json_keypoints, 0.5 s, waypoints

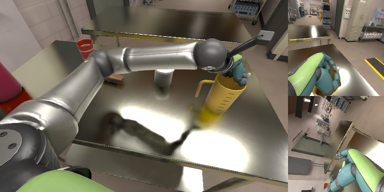R 495 -124 1370, 8 99 8, 93 -4 -37, 96, tips 15 -12 123, 21 106 124, 4 106 125, -13 107 122, -28 104 102. L 592 -39 1141, 17 -67 -72, -98 -21 -4, 0, tips 18 -35 106, 19 -54 108, 7 -45 66, -10 -42 59, -21 -41 54. Camera 115 44 1450, 55 38 -74, 57 -82 0
{"right": {"points": [485.3, -242.9, 1360.5, 440.7, -121.1, 1391.0, 548.6, -126.2, 1348.6], "thumb": [14.9, -12.0, 123.1], "index": [21.1, 105.6, 124.2], "middle": [3.9, 106.3, 125.3], "ring": [-12.6, 106.7, 121.6], "little": [-28.2, 104.3, 102.2]}, "left": {"points": [571.5, 41.5, 1227.1, 582.4, -41.2, 1140.3, 601.9, -37.1, 1141.1], "thumb": [17.6, -34.8, 106.4], "index": [19.0, -53.7, 107.9], "middle": [6.5, -44.6, 66.4], "ring": [-9.7, -42.0, 59.2], "little": [-21.2, -40.8, 53.6]}}

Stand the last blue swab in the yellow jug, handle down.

{"right": {"points": [485.2, -242.7, 1360.6, 440.6, -120.8, 1391.0, 548.4, -126.0, 1348.6]}, "left": {"points": [557.5, 89.8, 1268.5, 555.6, 17.0, 1171.6, 588.9, 18.7, 1175.5], "thumb": [17.5, -26.1, 106.5], "index": [17.7, -66.3, 107.9], "middle": [6.6, -44.0, 73.3], "ring": [-9.7, -41.9, 61.6], "little": [-21.3, -39.8, 55.8]}}
